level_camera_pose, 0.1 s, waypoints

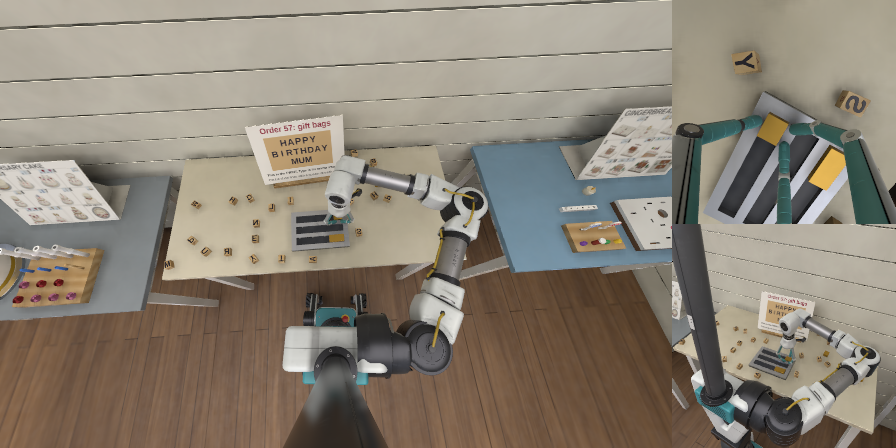R 7 888 362, -1 100 8, 6 8 -100, 33, tips 0 -39 200, 13 7 199, -13 8 199. Base. Camera 918, 0 93 36, 100 0 0
R502722341499600508506508400033t500500500i500500500m500500500 B500500500

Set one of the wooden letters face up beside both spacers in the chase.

R502718341499600508506508400035i502502501m498500501
